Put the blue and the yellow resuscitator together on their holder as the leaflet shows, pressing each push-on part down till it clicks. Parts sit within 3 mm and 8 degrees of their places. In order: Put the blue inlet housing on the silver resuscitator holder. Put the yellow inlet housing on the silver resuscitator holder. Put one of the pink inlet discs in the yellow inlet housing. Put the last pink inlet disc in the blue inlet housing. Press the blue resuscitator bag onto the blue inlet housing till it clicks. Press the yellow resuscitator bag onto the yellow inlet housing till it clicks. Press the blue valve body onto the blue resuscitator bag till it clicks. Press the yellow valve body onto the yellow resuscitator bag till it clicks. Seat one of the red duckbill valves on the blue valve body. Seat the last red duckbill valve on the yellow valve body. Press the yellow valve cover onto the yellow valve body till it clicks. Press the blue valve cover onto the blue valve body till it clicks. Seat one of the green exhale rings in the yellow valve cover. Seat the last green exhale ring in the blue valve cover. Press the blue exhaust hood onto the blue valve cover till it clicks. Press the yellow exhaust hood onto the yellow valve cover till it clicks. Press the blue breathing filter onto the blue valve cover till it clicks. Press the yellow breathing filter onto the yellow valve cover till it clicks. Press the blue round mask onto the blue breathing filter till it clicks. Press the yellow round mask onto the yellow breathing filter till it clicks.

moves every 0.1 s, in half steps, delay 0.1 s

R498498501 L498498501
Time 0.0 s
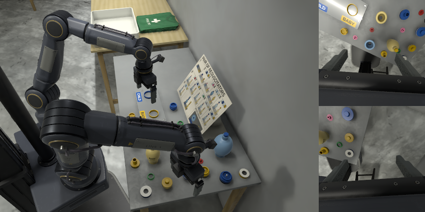C545 R517684343500600500557500418110e447593330 L480675441500600500557500418110e405597450

B503504497
B511513489
B523524479
B532534471
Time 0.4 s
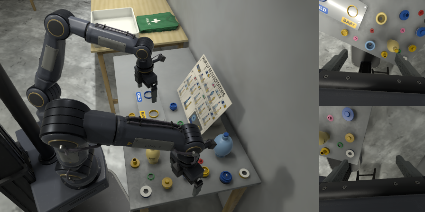C545 R517684344500600500556500417110e447593332 L482675442500600500555500417110e406597452

B537539467
B537540467
B534535470
B526528476
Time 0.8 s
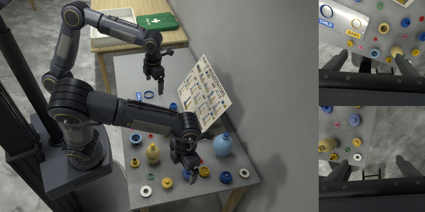C545 R516684355500600500548500412110e445593347 L490675456500600500548500412110e415597470

R497498497 B514515486
hold
hold
hold
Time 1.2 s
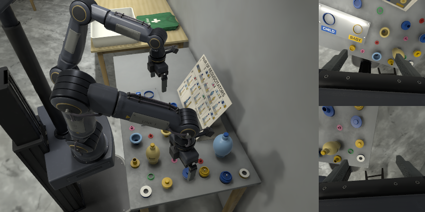C545 R516684357500600500544500410110e444593354 L493675459500600500544500410110e420596479

hold
hold
hold
hold
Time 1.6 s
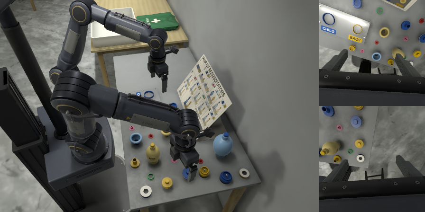C545 R516684357500600500545500410110e444593354 L494675459500600500544500410110e420597479

R507506504500500500461 L491498512
R518518509 L480498528
R538536519 L467496553
R553552525 L453494572
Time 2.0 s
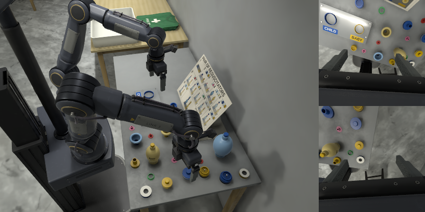C545 R519687358500600500544500410110e447594354 L491675462500600500544500410110e419596480

R567566529 L445494589
R575570531 L439494595
R577572531 L436494599
R576572533 L436492597
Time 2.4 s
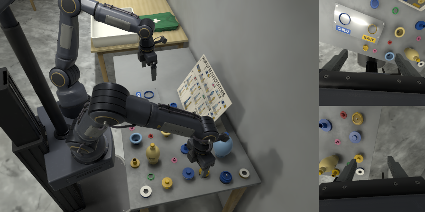C545 R534701364499600500545501410071e465601354 L480674481500600500544500410110e407592489

R576572533 L436492597
R578574532 L436492599
R577572531 L438494597
R577572531 L436494599
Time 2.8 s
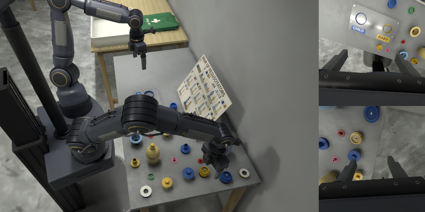C545 R550717371499600500545501410071e483614357 L467673501500600500544500410110e394591496

R578572532 L436492599
R575568531 L438492597
R567562527 L438494599
R554550521 L437494595
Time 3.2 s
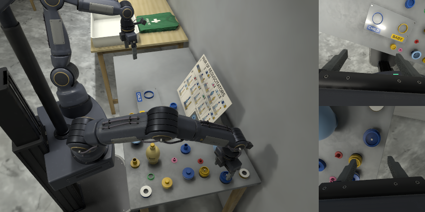C545 R566732377499600500545501410071e498632363 L455671522500600500544500410110e383591499

R537534516 L437494595
R522520510 L439494593
R510508503 L447496581
R502502501 L457496565
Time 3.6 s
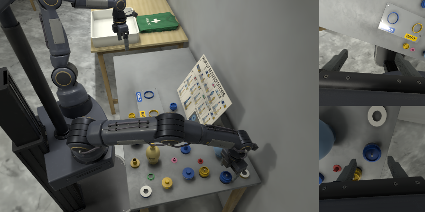C545 R573739380499600500545500410071e504644368 L442670541500600500544500410110e378591500

L471496544
L480498528
hold
L495498503
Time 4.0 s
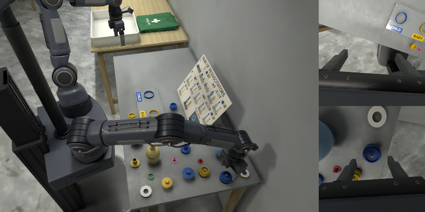C545 R573739380500600500545500410071e504645368 L437670549500600500544500410110e378592501

hold
hold
L498500499
hold
hold
R498496499
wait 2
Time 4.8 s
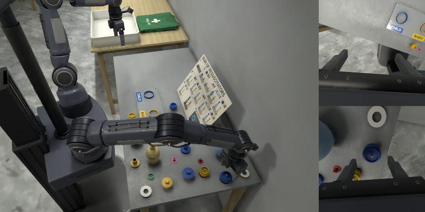C545 R573739380500600500545500410071e504645368 L437670549500600500544500410110e378592501

hold
R496508499
R494518498
R494534498
R496546499
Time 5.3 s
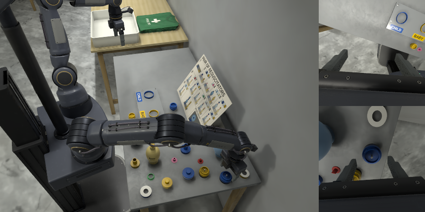C545 R573741380500600500545500410071e505645368 L437670549500600500544500410110e378592501

R496548499
R498540499
R498524499
R498516499
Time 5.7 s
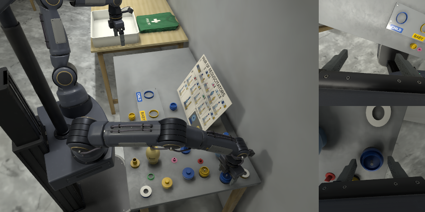C545 R573751380500600500545500410071e506651368 L437670549500600500544500410110e378592501

R498506499
hold
hold
R498498499500500500470
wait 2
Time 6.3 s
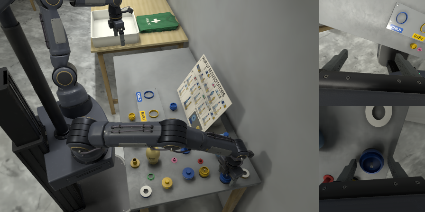C545 R573752380500600500545500410071e507653368 L437670549500600500544500410110e378592501

hold
hold
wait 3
R498484501
R495470503
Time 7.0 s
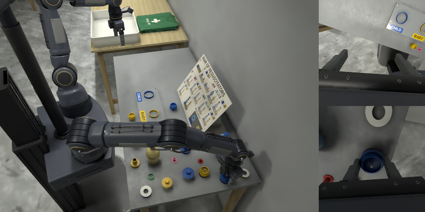C545 R573752380500600500545500410053e507653368 L437670549500600500544500410110e378592501

R489452511
R477442525
R458440547e478434504
R441448565500498500500
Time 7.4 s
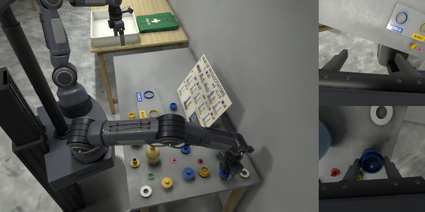C545 R571744383500600500545500410053e504645369 L437670549500600500544500410110e378592501

R433458577
R430468582500498500500
R429478586
R428482590500498500500
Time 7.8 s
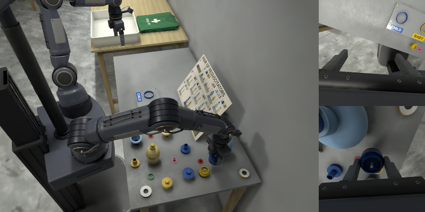C545 R558735398500600500546500411053e499630373 L437670549500600500544500410110e378592501

R430488591499496502500
R429492593
R431494593500496500500
R433496596
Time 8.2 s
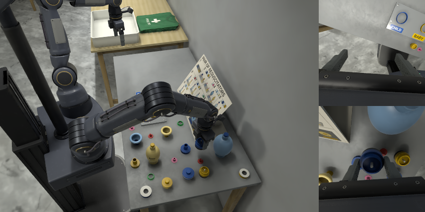C545 R543733417500600499547500412053e495623382 L437670550500600500544500410110e378592501

R437498595502496501500
R436498597502494501500
R439498595500494500500e489500555
R438496597500494500500
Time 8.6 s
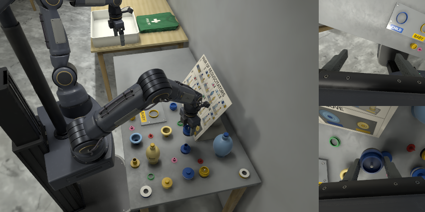C545 R530732437500600500550500413053e492620393 L437670550500600500544500410110e378592501

R438494599
R440490598502494501500
R438490597
R439490595500494500500
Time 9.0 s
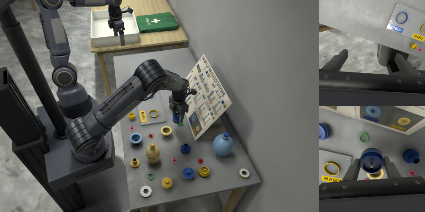C545 R517731457500600500553500415053e488620406 L437670550500600500544500410110e378592501

R436490597
R437490595500496500500
R437492593502496501500
R437496595502496501500
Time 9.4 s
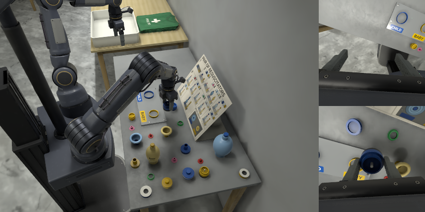C545 R504729477500600499556499417053e482622420 L437670550500600500544500410110e378592501

R436500597
R436504597501498498500e469538568
R439510593501498498500
R442518590502496501500
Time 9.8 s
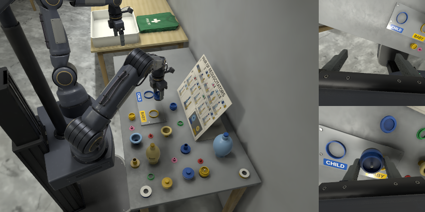C545 R491730498500600499558499418053e475628434 L437670550500600500544500410110e378592501

R443528586
R449538579
R461546558
R475550537
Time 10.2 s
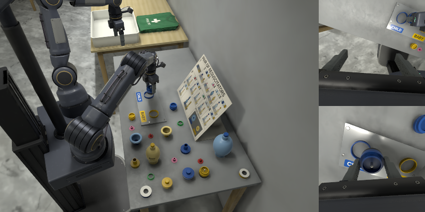C545 R480735516500600500559500419053e468640448 L437670550500600500544500410110e378592501

R489540516
R496526505
R500512500
hold
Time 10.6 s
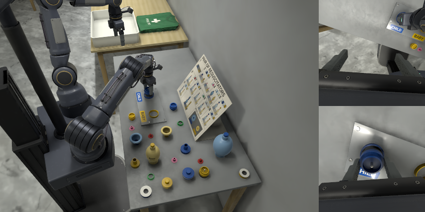C545 R476744522500600500559500419053e465649453 L437670550500600500544500410110e378592501

hold
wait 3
R499498496
hold
hold
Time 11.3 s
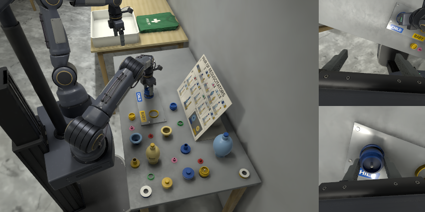C545 R476745521500600500559500419053e465649453 L437670550500600500544500410110e378592501

hold
R499502498
R499506498
R499510498
R501510498
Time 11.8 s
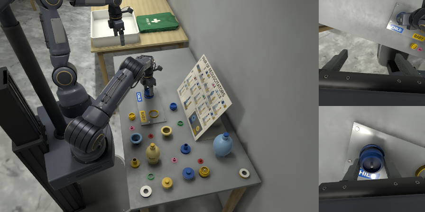C545 R476746521500600500559500419053e465650453 L437670550500600500544500410110e378592501

R501514498
R501516498
R499510498
hold
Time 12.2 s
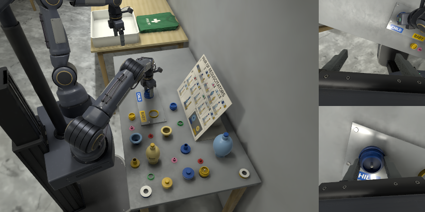C545 R476749522500600500559500419053e465652453 L437670550500600500544500410110e378592501

R499500498
hold
R499500498500500500514
hold
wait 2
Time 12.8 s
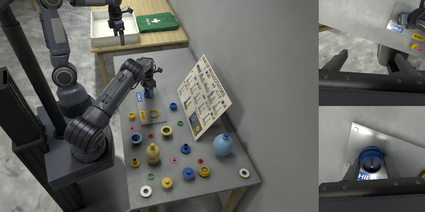C545 R476749521500600500559500419057e465653454 L437670550500600500544500410110e378592501

hold
hold
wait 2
R499486498
R499470498
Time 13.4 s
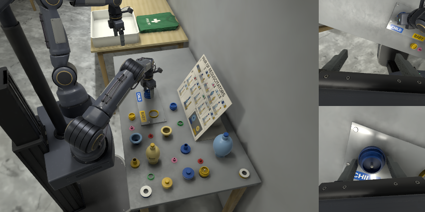C545 R476749521500600500559500419067e465653454 L437670550500600500544500410110e378592501

R501448496
R502436492
R510434480
R516442463498500499497
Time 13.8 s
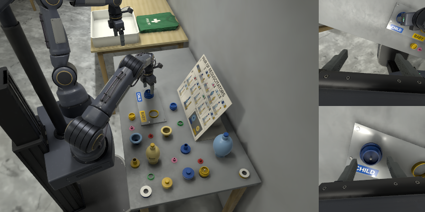C545 R477739521500600500559500419067e465646452 L437670550500600500544500410110e378592501

R531452438
R543460418500502500500
R551472404
R550482402500502500500
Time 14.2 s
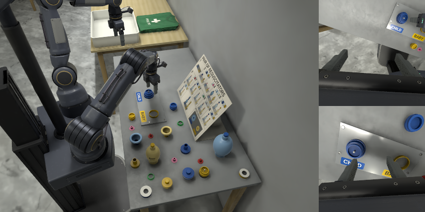C545 R484730507500600500558500419064e470633442 L437670550500600500544500410110e378592501

R550490400e539462432
R550494402500504500500e539470432
R552500400
R553504398498504499500
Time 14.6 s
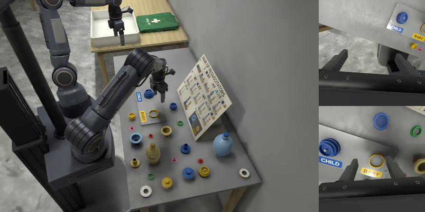C545 R495728487500600501557500418064e477623428 L437670550500600500544500410110e378592501

R550508400498504501500
R550508400499506502500
R553510398500506500500
R553510398500506500500
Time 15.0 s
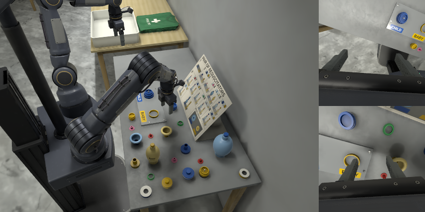C545 R506730467500600500554500416064e483619414 L437670550500600500544500410110e378592501

R550510400500506500500
R550508402500506500500
R552506400500506500500
R552506402500506500500
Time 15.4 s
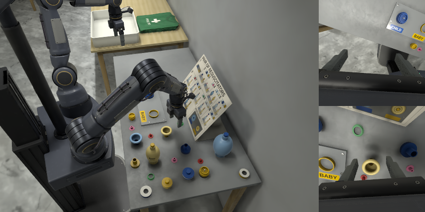C545 R517732446500600500551500414064e487617401 L437670550500600500544500410110e378592501

R552506400
R551506398498504499500
R551506398498504499500
R551506404500504500500
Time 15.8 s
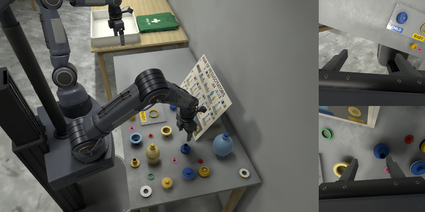C545 R528734425500600500548500412064e490617388 L437670550500600500544500410110e378592501

R552508402e515518438
R552512400500504500500
R549514403
R548516407
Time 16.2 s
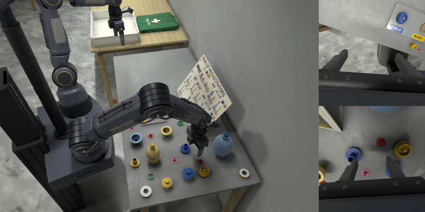C545 R539736405500600500545500411064e493620376 L437670549500600500544500410110e378592501

R542518416
R532516434501502498500
R523510454
R514506471
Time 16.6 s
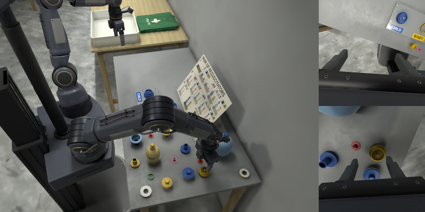C545 R547739389500600500544500410064e495626367 L437670549500600500544500410110e378592501

R506502487
hold
R498498499
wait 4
R498500501
hold
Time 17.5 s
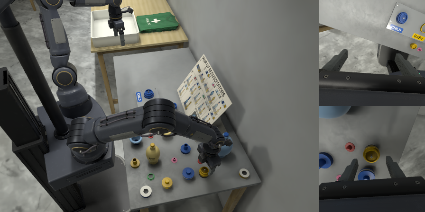C545 R549740387500600500544500410064e496627366 L437670549500600500544500410110e378592501

hold
hold
R498506499
R498516499
R498530499
